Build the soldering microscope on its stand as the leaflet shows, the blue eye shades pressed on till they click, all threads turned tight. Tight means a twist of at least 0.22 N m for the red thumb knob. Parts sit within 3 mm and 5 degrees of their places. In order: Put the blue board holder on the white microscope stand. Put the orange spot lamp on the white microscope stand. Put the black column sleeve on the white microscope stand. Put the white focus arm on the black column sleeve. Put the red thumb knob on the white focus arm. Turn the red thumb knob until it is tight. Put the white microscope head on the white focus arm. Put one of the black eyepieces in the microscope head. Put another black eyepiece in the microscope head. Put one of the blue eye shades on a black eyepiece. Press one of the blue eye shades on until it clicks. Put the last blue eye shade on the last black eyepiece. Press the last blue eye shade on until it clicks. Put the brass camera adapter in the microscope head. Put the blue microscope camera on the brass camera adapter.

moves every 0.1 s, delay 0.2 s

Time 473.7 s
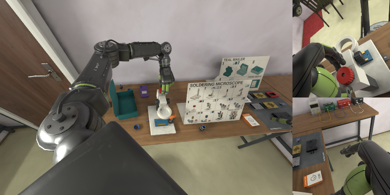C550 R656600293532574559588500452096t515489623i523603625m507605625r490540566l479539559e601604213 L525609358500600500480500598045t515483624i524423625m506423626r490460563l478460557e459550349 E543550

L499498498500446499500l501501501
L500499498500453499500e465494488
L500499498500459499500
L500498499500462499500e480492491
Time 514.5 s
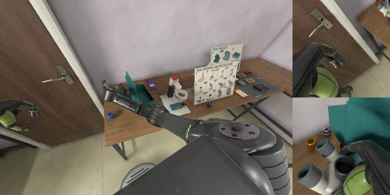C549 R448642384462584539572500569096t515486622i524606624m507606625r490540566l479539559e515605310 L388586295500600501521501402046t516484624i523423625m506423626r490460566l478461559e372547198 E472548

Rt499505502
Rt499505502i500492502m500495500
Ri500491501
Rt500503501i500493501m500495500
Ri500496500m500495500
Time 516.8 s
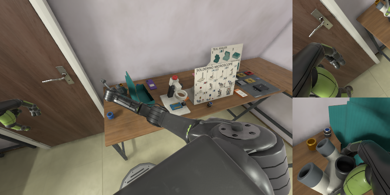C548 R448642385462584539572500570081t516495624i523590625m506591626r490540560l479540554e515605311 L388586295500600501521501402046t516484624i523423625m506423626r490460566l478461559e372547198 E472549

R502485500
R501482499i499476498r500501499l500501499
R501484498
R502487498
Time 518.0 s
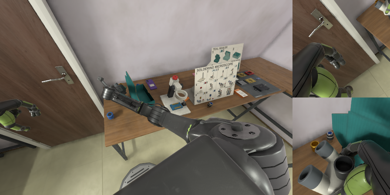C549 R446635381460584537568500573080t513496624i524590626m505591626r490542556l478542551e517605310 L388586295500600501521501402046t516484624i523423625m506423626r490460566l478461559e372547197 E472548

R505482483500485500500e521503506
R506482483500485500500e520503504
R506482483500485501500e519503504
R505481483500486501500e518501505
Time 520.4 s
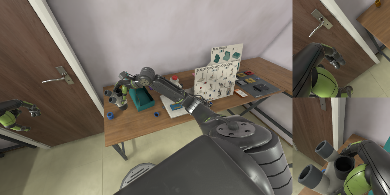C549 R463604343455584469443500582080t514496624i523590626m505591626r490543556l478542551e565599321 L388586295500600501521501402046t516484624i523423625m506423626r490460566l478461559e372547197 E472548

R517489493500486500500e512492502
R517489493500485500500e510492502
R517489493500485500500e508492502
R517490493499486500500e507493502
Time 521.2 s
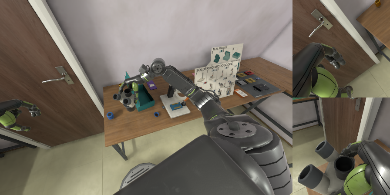C549 R477598336473583452413500549080t514496624i523590626m505591626r490543556l478542551e575593322 L388586295500600501521501402046t516484624i523423625m506423626r490460566l478461559e372547197 E472549

R517489492500485500500
R516489492500486500500
R516490492500486500500
R516490492500485500500
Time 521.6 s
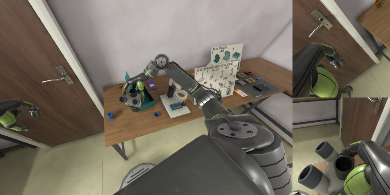C549 R485594332484583447404499528080t514496624i523590626m505591626r490543556l478542551e576590323 L388586295500600501521501402046t516484624i523423625m506423626r490460566l478461559e372547197 E472549

R516489492500485500500
R516489491500486499500
R514491492500488499500
R508493496500493500500
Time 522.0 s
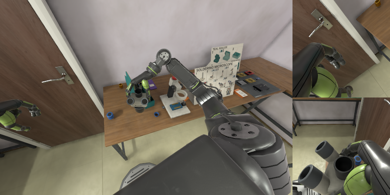C549 R492591329496583445400499506080t514496624i523590626m505591626r490543556l478542551e575589324 L388586295500600501521501402046t516484624i523423625m506423626r490460566l478461559e371547197 E472549

R503495498500497500500t504530502i499475498
hold
hold
hold
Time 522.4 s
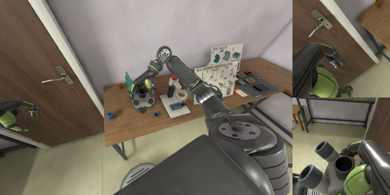C549 R496590327503583445400499494080t514496624i523590626m505591626r490543556l478542551e575588325 L388586295500600501521501402046t516484624i523423625m506423626r490460566l478461559e371547197 E472549

hold
R500497499
R500497498
hold
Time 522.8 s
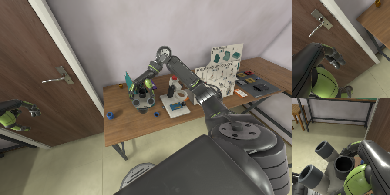C549 R496590327503583445400500493080t514495624i523590626m505591626r490543556l478542551e575588325 L388586295500600501521501402046t516484624i523423625m506423626r490460566l478461559e372547197 E472549

hold
hold
B500498501
B499492503
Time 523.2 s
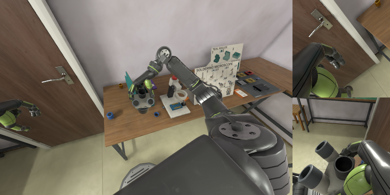C549 R496590326503583445400500493080t514495624i523590626m505591626r490543556l478542551e575588324 L388586295500600501521501402046t516484624i523423625m506423626r490460566l478461559e372547197 E472549

B497482506
B496473509
B495464512
B494457514
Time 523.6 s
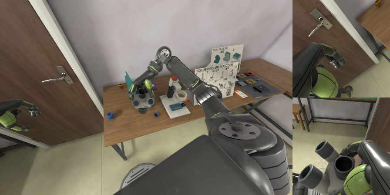C548 R496590327504583445400500494080t514496624i523590626m505591626r490543556l478542551e577588325 L388587295501600502521501402046t516484624i523423625m506423626r490460566l478461559e373547198 E472549

B493451517
B493446519
B492441520
B492438521
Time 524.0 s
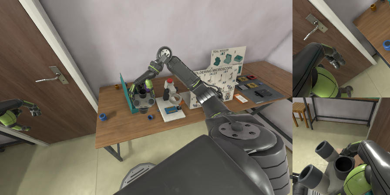C549 R497590327503583445400500494080t514495624i523590626m505591626r490543556l478542551e578588326 L388586295500600501521501402046t516484624i523423625m506423626r490460566l478461559e375547198 E472549

B492437521
B492437521
B492438521
B492441520
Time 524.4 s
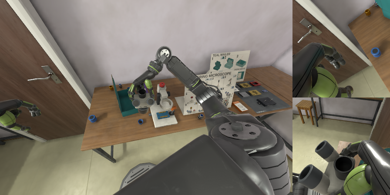C549 R496590327503583445400500493080t514495624i523590626m505591626r490543556l478542551e575588325 L388586295500600501521501402046t516484624i523423625m506423626r490460566l478461559e372547197 E472549

B492445519
B493450517
B494457515
B495464512
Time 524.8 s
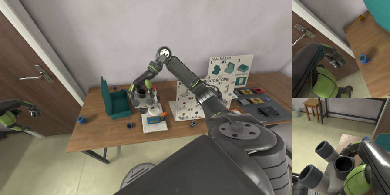C549 R496590326503583445400500494080t514495624i523590626m505591626r490543556l478542551e574588324 L388586295500600501521501402046t516484624i523423625m506423626r490460566l478461559e371547197 E472548

B496472510
B498481507
B499490503
hold
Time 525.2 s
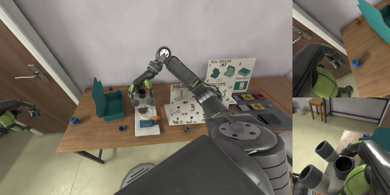C549 R495590326503583445400499494080t514495624i523590626m505591626r490543556l478542551e573588324 L387586295500600501521501402046t516484624i523423625m506423626r490460566l478461559e370547197 E472548

Rt504531502i498475498m501478496
hold
hold
hold
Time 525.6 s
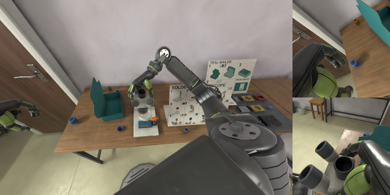C549 R495590326503583445400500493080t514495624i523590626m505591626r490543556l478542551e574588324 L387586295500600501521501402046t516484624i523423625m506423626r490460566l478461559e371547197 E472548

hold
hold
hold
hold
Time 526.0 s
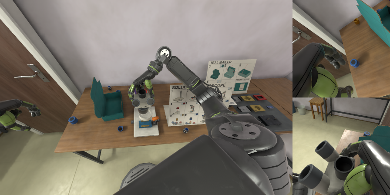C549 R496590326503583445400500494080t514495624i522590626m505591626r490543556l478542551e575588324 L388586295500600501521501402046t516484624i523423625m506423626r490460566l478461559e371547197 E472549

R504499502497501500500
R507503506494503501500
R508506506495503501500
R506507504497502500500
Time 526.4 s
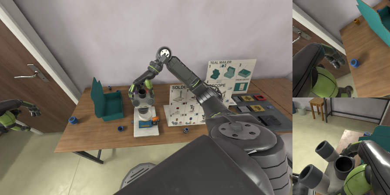C549 R496590327503582443400500494080t514496624i522590626m505591626r490543556l478542551e576588324 L388586295500600501521501402046t516484624i523423625m506423626r490460566l478461559e372547197 E472548

R503503502498501500500
hold
hold
hold
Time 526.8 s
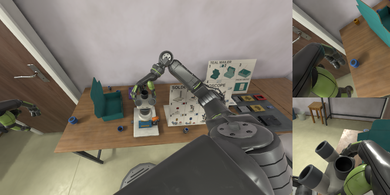C549 R498594329500579438400498498080t514495624i522590626m505591626r490543556l478542551e578590322 L388586295500600501521501402046t516484624i523423625m506423626r490460566l478461559e371547197 E472549

hold
hold
R502501500
R502506500499500500500
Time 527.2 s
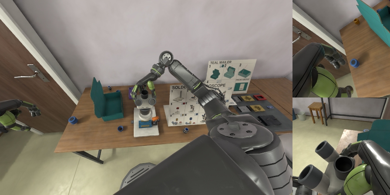C549 R498594329500579438400498498080t514495624i522590626m505591626r490543556l478542551e578590322 L388586295500600501521501402046t516484624i523423625m506423626r490460566l478461559e372547197 E472549

R502507500
R501505499
R501504499
R501504499
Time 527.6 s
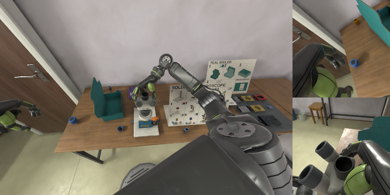C549 R499598329500578437400498498080t514495624i522590626m505591626r490543556l478542551e578591321 L388586295500600501521501402046t516484624i523423625m506423626r490460566l478461559e371547197 E472549

Rt503531502i499476498
hold
R500496500
hold
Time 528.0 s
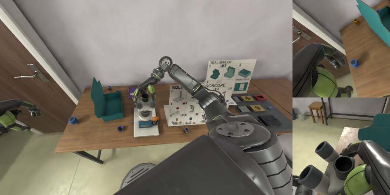C549 R499600329500578437400498498080t513496624i522590626m505591626r490543556l478542551e579592320 L388586295500600501521501402046t516484624i523423625m506423626r490460566l478461559e371547197 E472549

hold
R500501499500501500500
R500509499
R501515500
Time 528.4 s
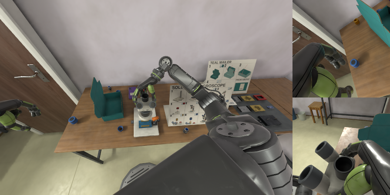C549 R499601329500578437400498498080t513496624i522590626m505591626r490543556l478542551e579592320 L388586295500600501521501402046t516484624i523423625m506423626r490460566l478461559e371547197 E472549

R501516500499500500500
R501513500
R500510499500500499500
R500506499
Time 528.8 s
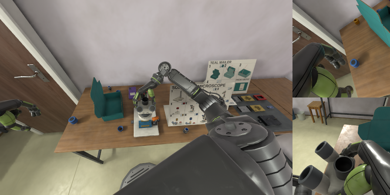C549 R499609329500577437400499498080t513496624i522590626m505591626r490543556l478542551e580594318 L388586295500600501521501402046t516484624i523423625m506423626r490460566l478461559e371547197 E472549

R500504499
R501502499
Rt505531502
hold
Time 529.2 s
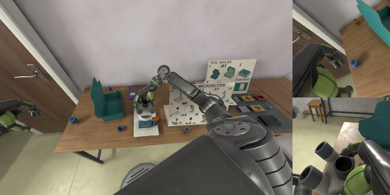C549 R499613329500577437400499498080t513496624i522590626m505591626r490543556l478542551e580596317 L388586295500600501521501402046t516484624i523423625m506423626r490460566l478461559e371547197 E472549

hold
R502497500
R502496500500501500500
R502495499
R502496499
hold
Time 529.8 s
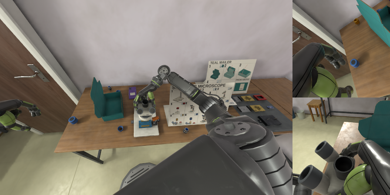C549 R499613329500577437400499499080t513496624i522590626m506591626r490543556l478542551e580596317 L388586295500600501521501402046t516484624i523423625m506423626r490460566l478461559e372547197 E472549

Rt506531502m500478497
hold
R500497500
hold
R501497499
R501497499
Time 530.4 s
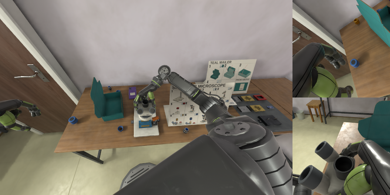C549 R499613329500577437400499499080t513496624i522590626m505591626r490543556l478542551e580596317 L388586295500600501521501402046t516484624i523423625m506423626r490460566l478461559e372547197 E472549

hold
hold
R502496499
hold
R502496499
R503496500
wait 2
R501497500
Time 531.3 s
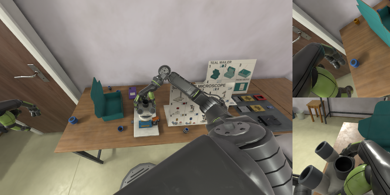C549 R500612329500577437400499499079t513496624i522590626m505591627r490543556l478542551e581596316 L388586295500600501521501402046t516484624i523423625m506423626r490460566l478461559e372547197 E472549

R500497499
R500497499
hold
Rt507532502m500478496
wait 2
R502496499
R503496500
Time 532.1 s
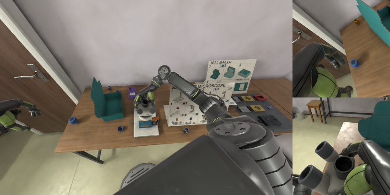C549 R499613329500577437400499499080t514496624i522590626m505591627r490543556l478542551e580596317 L388586295500600501521501402046t516484624i523423625m506423626r490460566l478461559e372547197 E472549

R503496500
R504496500
hold
hold
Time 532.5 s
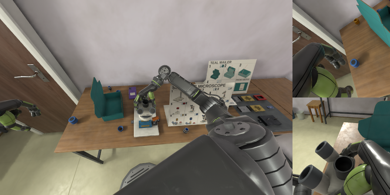C549 R500613329500577437400499499080t514496625i522590626m505591627r490543556l478542551e581596316 L388586295500600501521501402046t516484624i523423625m506423626r490460566l478461559e372547197 E472549

R501497500
R499497499
R499497499
hold
hold
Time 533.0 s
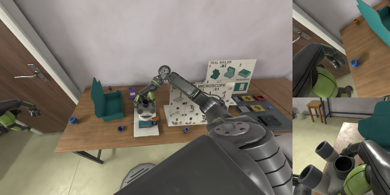C549 R500613329500577437400499499080t514496625i522590626m505591627r490543556l478542551e580596316 L388586295500600501521501402046t516484624i523423625m506423626r490460566l478461559e372547197 E472549

R501499499t503524503i500482500m500483498 L501491499
R501498499t501508502i500494501m500494500 L501483499
Rt500499500i500501500m500501500 L500478498
R501497499t500498500i500503500m500503500 L500477498
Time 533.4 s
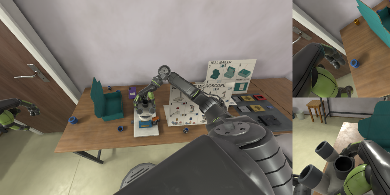C549 R499613329500577437400499499081t514495624i522591626m505591627r490543556l478542551e580596317 L388584295500600502521501402046t516484624i523423625m506423626r490460566l478461559e372546197 E472549

R500497499t501497500i500504500m500504500 L500479499
R500497500t501496499i500511499m501512499r500498504l501498503 L500485499
R500491504t501496499i501510499m501510499r500499503l500499503 L500491499
R500483508i501505499r500498506l500498505
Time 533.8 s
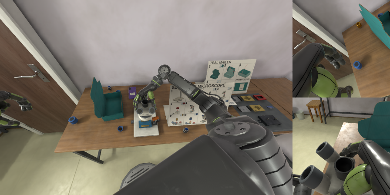C549 R499612329500577437400499499091t514490624i522596626m505596627r490543556l478542551e580596317 L388575295500600502521501402046t516484624i523423625m506423626r490460566l478461559e371544199 E472549

R500475510t500502500i501500500m501501499r500500504l500499503
R500470509t500503501r500500504l500500503
R501469505r500500502l501500502
R501471501r500500502 L501499499
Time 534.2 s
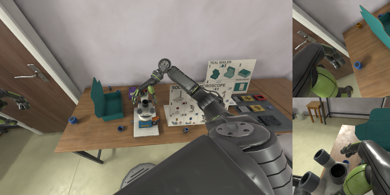C549 R499605333500577437400499499096t515488623i523603625m506604626r490541562l478539556e578593320 L388573295500600502521501402046t516484624i523423625m506423626r490460566l478461559e372544199 E472549

R501476499r500500502l501500501
R501482499l500500501
R501490499r500499501
hold
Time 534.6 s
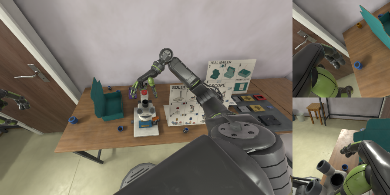C549 R499593334500578437400499499096t515490624i523604625m506604625r490541565l479539558e576589324 L388574295500600502521501402046t516484624i523423625m506423626r490460566l478461559e372544199 E472548

Rr500499501l501500501
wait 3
B500501498
B500502492
B501505483
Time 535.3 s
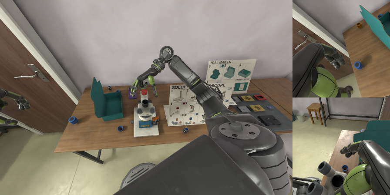C549 R499591334500577437400499499096t515490624i523604625m506604625r490540566l479539560e575588324 L388574295500600501521501402046t516484624i523423625m506423626r490460566l478461559e372544199 E472549

B501508475
B501510467
B502512458
B502514451
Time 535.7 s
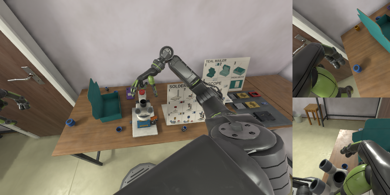C549 R499591334500577437400499499096t515490624i523604625m506604625r490540566l479539560e575588324 L388573295500600502521501402046t516484624i523423625m506423626r490460566l478461559e371544199 E472548

B502517444
B503518438
B504519434
B504521430
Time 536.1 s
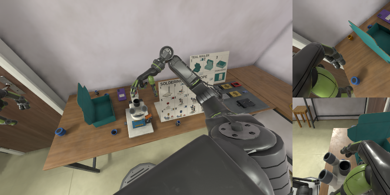C549 R499591334500577437400499499096t515490624i523604625m506604625r490540566l479539560e575588324 L388574295500600501521501402046t516484624i523423625m506423626r490460566l478461559e371544199 E472548

B503522425
R500499499 B504523422
B504524420
B504524420
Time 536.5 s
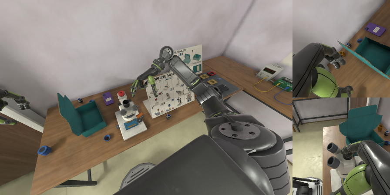C549 R499591334500577437400499499096t515490624i523604625m506604625r490540566l479539560e575588324 L388574295500600501521501402046t516484624i523423625m506423626r490460566l478461559e372544199 E472548

B504523419
B504523421
B504523424
B504522426
